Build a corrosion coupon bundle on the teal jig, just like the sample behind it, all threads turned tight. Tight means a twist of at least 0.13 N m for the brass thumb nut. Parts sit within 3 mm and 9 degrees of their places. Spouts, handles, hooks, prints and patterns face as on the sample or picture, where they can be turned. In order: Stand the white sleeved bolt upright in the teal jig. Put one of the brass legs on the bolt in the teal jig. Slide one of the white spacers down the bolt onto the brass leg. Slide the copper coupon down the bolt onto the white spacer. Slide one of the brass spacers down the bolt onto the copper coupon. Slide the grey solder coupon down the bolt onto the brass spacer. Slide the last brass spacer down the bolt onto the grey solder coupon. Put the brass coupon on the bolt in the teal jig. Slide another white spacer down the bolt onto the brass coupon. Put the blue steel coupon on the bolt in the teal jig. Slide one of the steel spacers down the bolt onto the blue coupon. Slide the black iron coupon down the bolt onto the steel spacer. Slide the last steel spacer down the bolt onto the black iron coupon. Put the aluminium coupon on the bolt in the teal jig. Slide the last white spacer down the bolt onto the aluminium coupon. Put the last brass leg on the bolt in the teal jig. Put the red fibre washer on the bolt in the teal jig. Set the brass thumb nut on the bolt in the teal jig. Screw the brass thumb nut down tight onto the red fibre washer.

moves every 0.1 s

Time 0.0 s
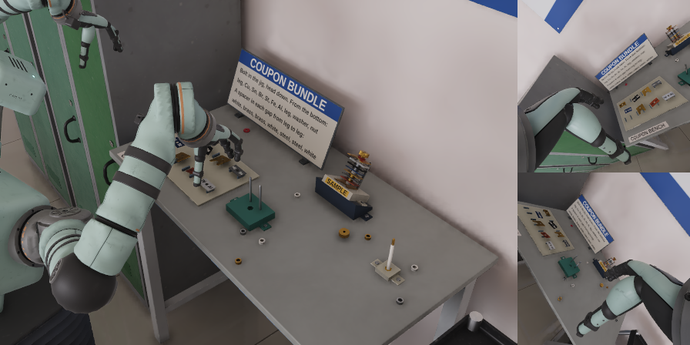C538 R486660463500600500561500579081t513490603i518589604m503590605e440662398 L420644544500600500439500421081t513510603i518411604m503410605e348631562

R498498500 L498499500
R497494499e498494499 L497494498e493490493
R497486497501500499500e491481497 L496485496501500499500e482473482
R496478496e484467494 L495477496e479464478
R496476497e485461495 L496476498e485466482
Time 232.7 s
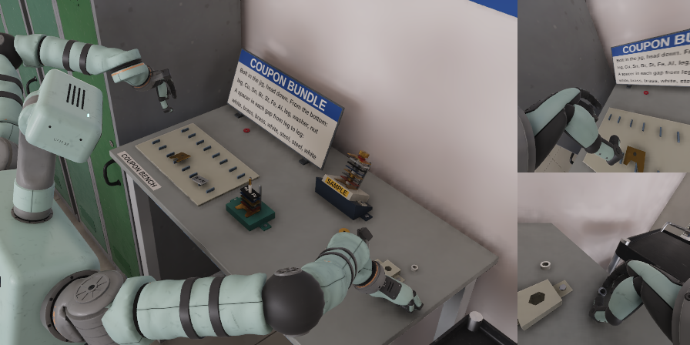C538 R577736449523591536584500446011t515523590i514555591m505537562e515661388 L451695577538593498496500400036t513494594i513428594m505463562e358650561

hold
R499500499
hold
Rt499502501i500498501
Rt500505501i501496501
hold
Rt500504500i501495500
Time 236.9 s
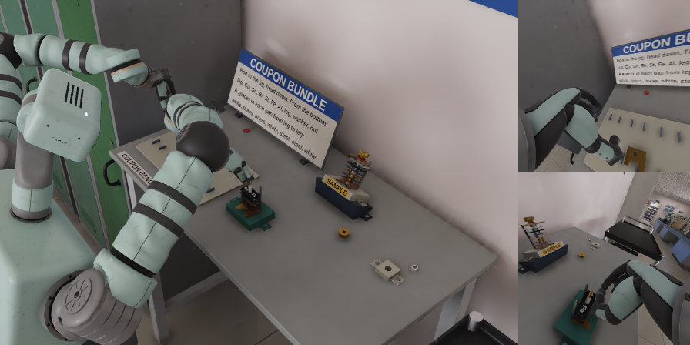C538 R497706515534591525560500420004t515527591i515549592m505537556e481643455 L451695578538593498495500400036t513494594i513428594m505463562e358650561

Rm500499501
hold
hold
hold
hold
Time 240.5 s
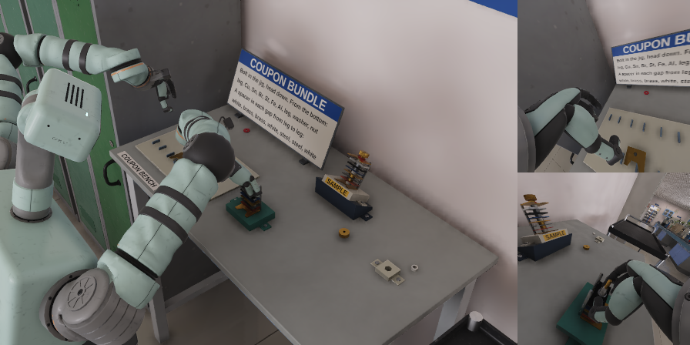C538 R501718517532593521561497420011t515522591i515554592m505536557e482651459 L451695578538593498495500400036t513494594i513428594m505463562e358650560

hold
Rt500501500m500500503
hold
hold
hold
R498494497 L503505492500506500500t500495497i500506497
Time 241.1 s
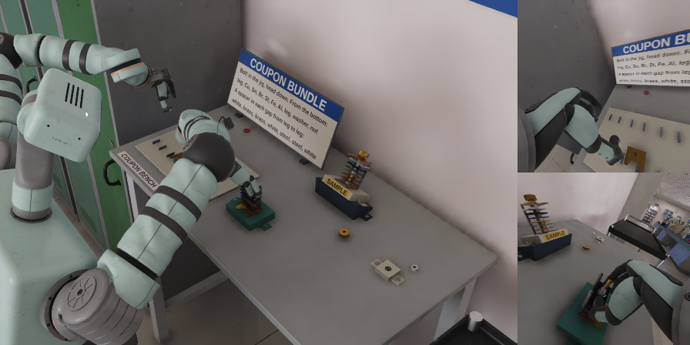C538 R501718517532593521561497420011t514523591i514556592m505536561e482651459 L451695577538593498494500400035t513493594i513428594m505463562e358650560

R496488495 L506511486500512500500t501490496i501510497
R495480492500498500500 L508515482500515500500t500494500i500506499m500500499
R497475487500496500500m500500501e505484486 L510517480500517499500t500501499i500499499m499500500
R509477476500493500500e517482474 L510518479500518499500t500498499i500502499
R522480465500490500500e527481461 L510518479500518499500t500493497i501508497m500500499
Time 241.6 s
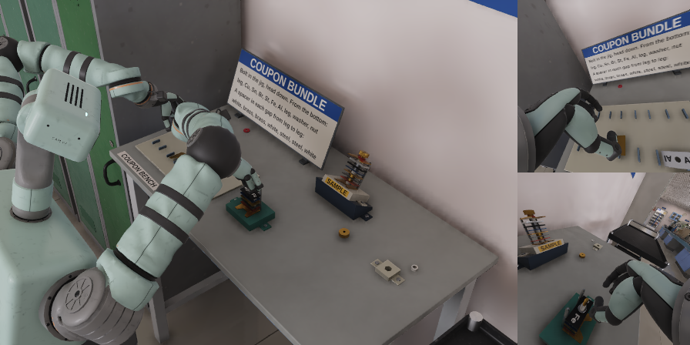C538 R502708509530592524567497426011t514523591i514556592m505536562e486643451 L456705567536592487464500407025t513487591i513435591m505464562e358653562

R529482460500488501500 L511518478499519499500t501483495i503518494m501500498
R530484460500488501500 L511519478499519499500t500498500i500501501m501500500
R530485460500488500500 L510519479499518499500t500496499i500503500m501500500
R530485460500488500500 L510518480499518499500t500506502i499492503m500500502
R529484461500488501500 L510518480499518499500i499495501
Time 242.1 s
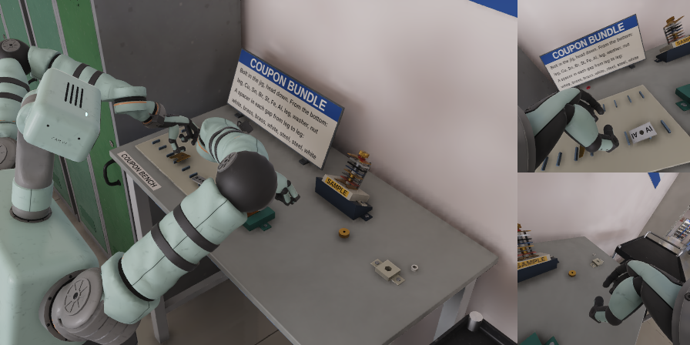C538 R519700488522592531583499444011t514523591i514556592m505536562e499635422 L462716556530592474434500425015t514480590i514442591m506464562e362655564

R529485460500488501500 L510517481500517499500
R530487460500488500500 L508513484500514499500
R531489459499488500500 L506509488499510500500e513499501
R531492459499488500500 L503504494500505500500
R530495461500489500500 L500500497
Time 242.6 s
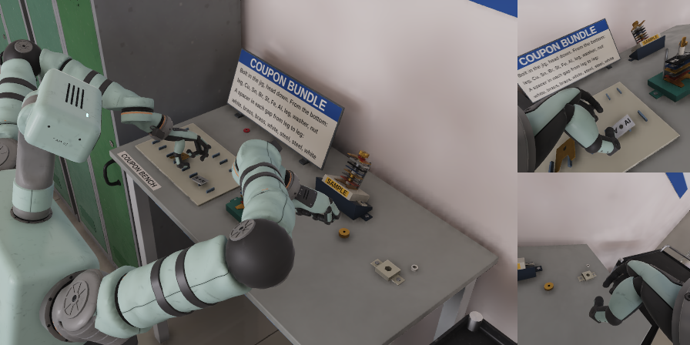C538 R536695466513593535594500465011t514523591i514556592m505536562e504638389 L465722550525591468421500439019t514483591i514438591m506464563e367656565

R526497465500490500500
R522499470500491500500
R516500477500494500500
R511499485500496500500
R505499493
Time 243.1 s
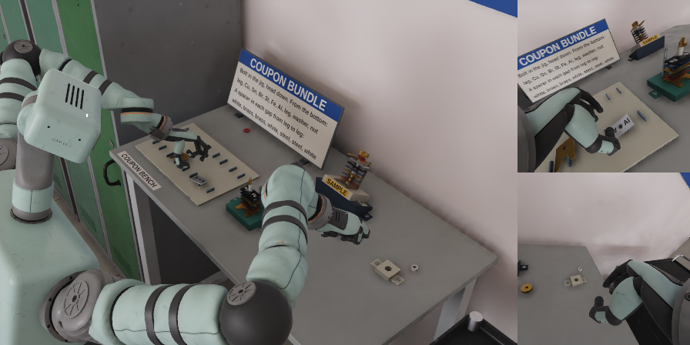C538 R545695454508593537598500478011t514523591i514556592m505536562e503647370 L465722549525591468421500439019t514483591i514438591m506464563e367656565

hold
hold
hold
R499498499
hold
L501503497
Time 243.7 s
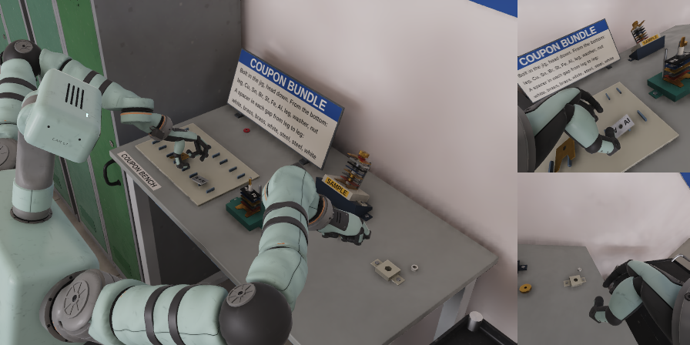C538 R545695453508593536597500478011t514523591i514556592m505536562e503647369 L465722549525591468421500439019t514483591i514438591m506464563e367656565

L505512493
L507517491
L505518492
L502515494
L500511497
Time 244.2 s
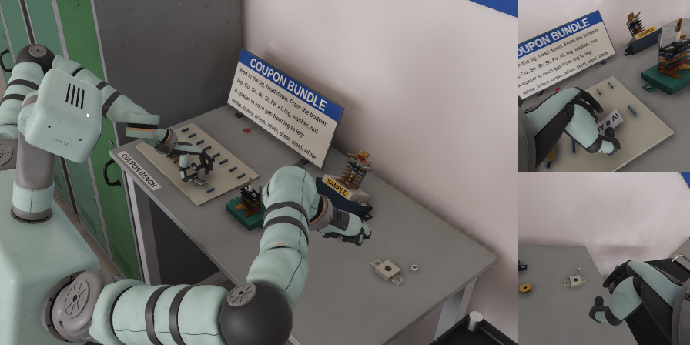C538 R545695453508593536597500478011t514523591i514556592m505536562e503647369 L468731546525591468421500439019t514483591i514438591m506464563e374660567

L499506499
hold
hold
hold
Lt501495500i501505500
hold
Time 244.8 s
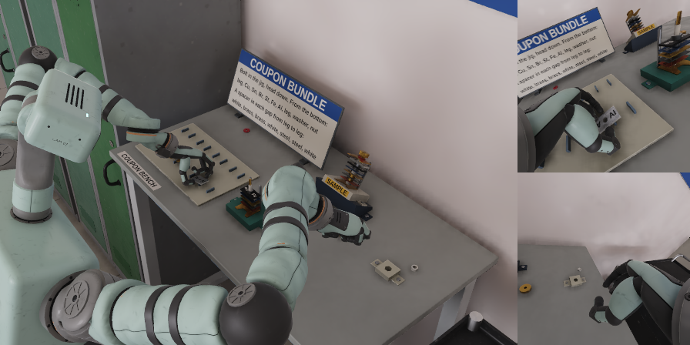C538 R545695453508593536597500478011t514523591i514556592m505536562e503647369 L468733546525591468421500439017t514481591i514440591m506464563e375661567

hold
Lt500498500i500505500
Lt500499500i500505500
Lt500499500
Lt499501499i500501499
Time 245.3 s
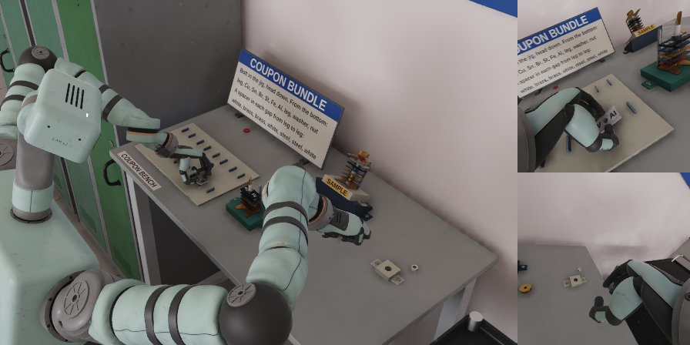C538 R545695453508593536597500478011t514523591i514556592m505536562e503647369 L468733546525591468421500439011t515478591i515446592m506464563e374661567

Lt500498499i501502499m500500498
Lm500500497
Lt500496499i500503499
Li500504499m500500497
Lm500500497
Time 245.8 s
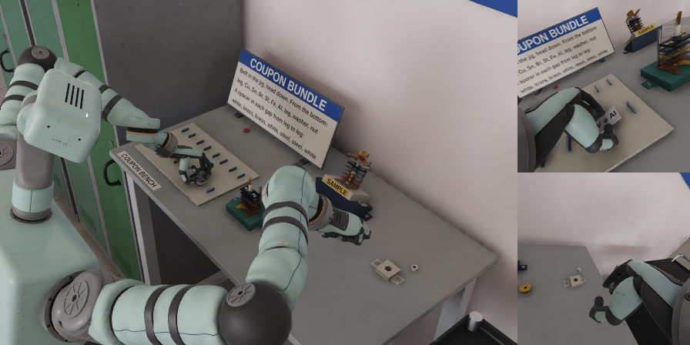C538 R545695453508593536597500478011t514523591i514556592m505536562e503647369 L468733546525591468421500439011t514477590i515446591m506463559e374661567

Lt501496499i501505499
L499497500i501505498m500500497
L499494500
L499489499
L500484499501500501500t500495498m500500498
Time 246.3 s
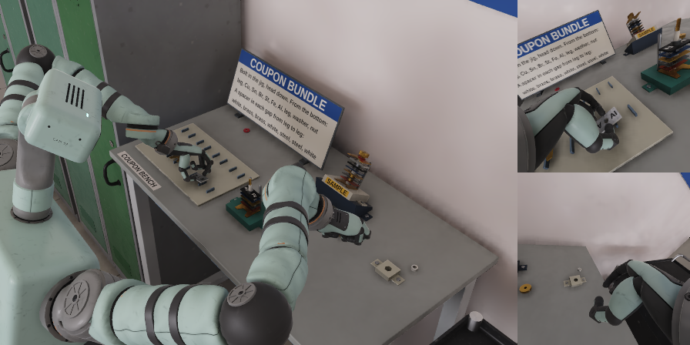C538 R545695453508593536597500478011t514523591i514556592m505536562e503647369 L468730546525592468421500439011t515478591i515446592m506463556e374660567

L507485499504500503500
L521491500509501507500
L530498500511501509500m500499498
L531504500511500508500e547490489
L523508500508500505500e538496490
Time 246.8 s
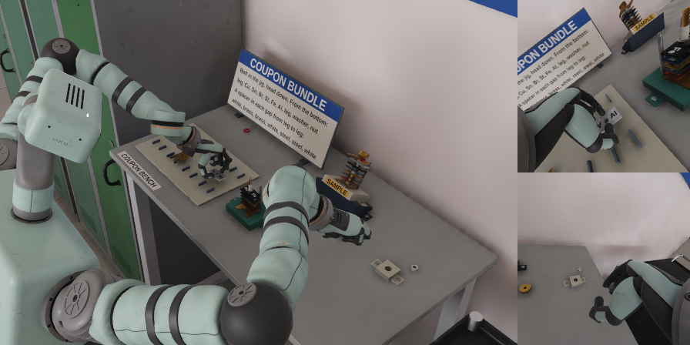C538 R546695453508593536597500478011t514523591i514556592m505536562e503647369 L481729547512598483421499439011t515477591i515446592m506462553e390654563

L511510500505500502500
L502511500502500501500
L499509500
L499505500
hold
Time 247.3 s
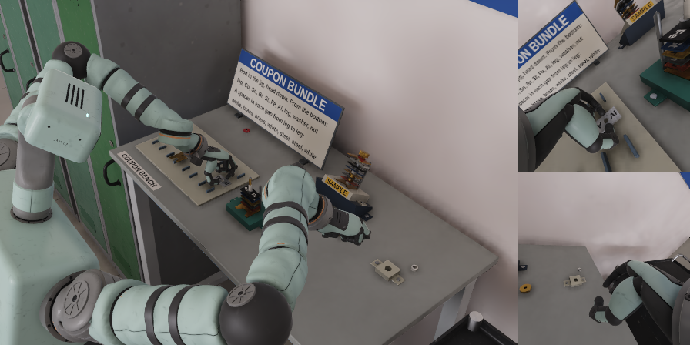C538 R545695453508593536597500478011t514523591i514556592m505536562e503647369 L482734547510598486421500439011t515477591i515446591m506462553e396656562

hold
Lt499497499i500504499
Lt500499500i500501500
Lt500501500i500499500
Lt500502500
Lt500503500i500497500
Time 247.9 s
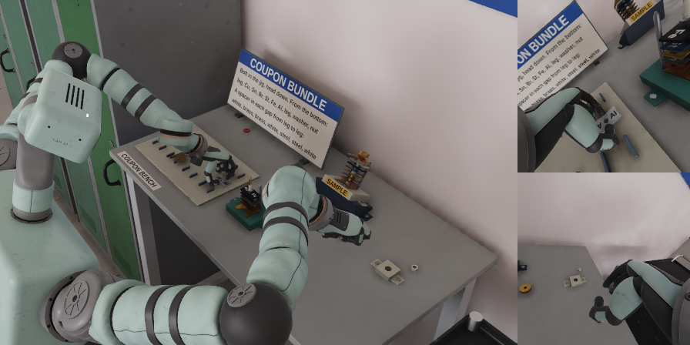C538 R545695453508593536597500478011t514523591i514556592m505536562e503647369 L482734547510598486421500439013t515479591i515445592m506462553e396656562

Lt500503500i500497500
Lt500505501i500496500
Lt499505500
hold
Lt499503500
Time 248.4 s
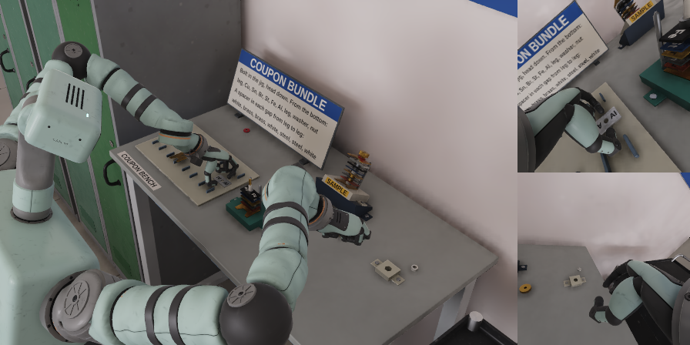C538 R545695453508593536597500478011t514523591i514556592m505536562e503647369 L482734547510598486421500439021t514485591i515441592m506462553e396656562

hold
hold
L499497500
Lt500499500
L499497500t500498500i499499500m500501503
Lt500497500m500501506
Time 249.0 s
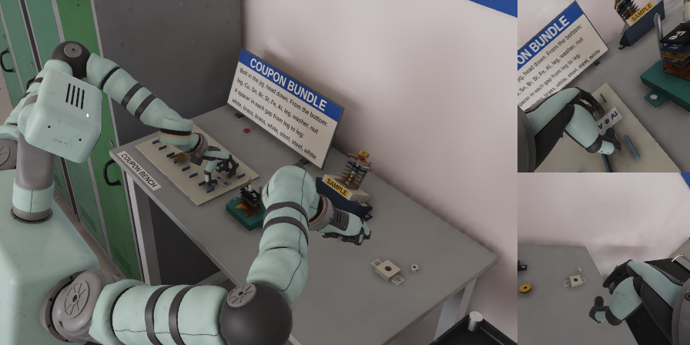C538 R545695453508593536597500478011t514523591i514556592m505536562e503647369 L482733547510598486421500439020t514484591i514440592m506463554e396656562

Lm500502506
Lm500500505
Lm500500504
L498497499t499502500i499497500
L498493499t498508500i499491500m500500502
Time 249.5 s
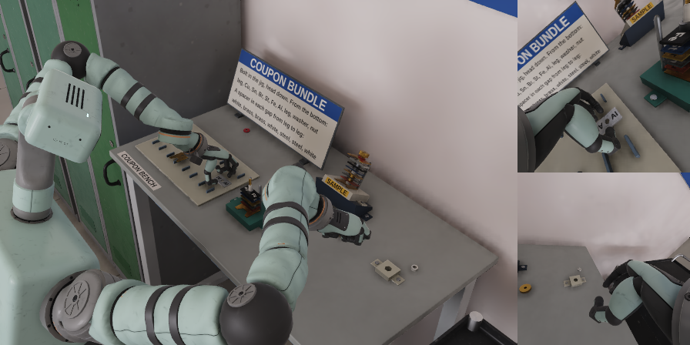C538 R545695453508593536597500478011t514523591i514556592m505536562e503647369 L482733547510598486421500439020t514483591i514438592m506464561e396655561

L499489499500499500500t499510502i499489502
L499490500499493499500
L499493500499487498500i500496501
L499495500499484498500
L498495500498483498500
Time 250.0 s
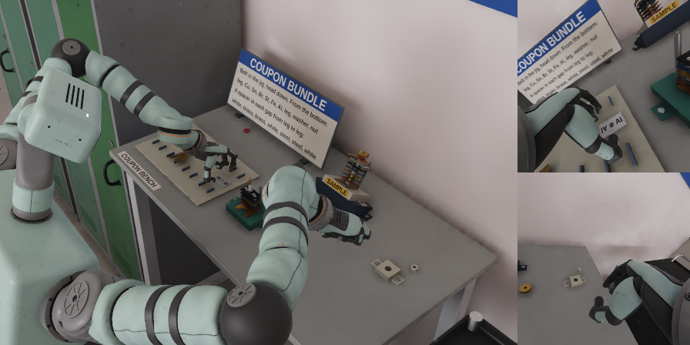C538 R545695453508593536597500478011t514523591i514556592m505536562e503647369 L482729547516598486434500425034t513492593i513429593m506464562e397654560

L498495499498482498500
L498496499498482497500
L498496499499483497500
L498496499499483498500
L497496498499483498500
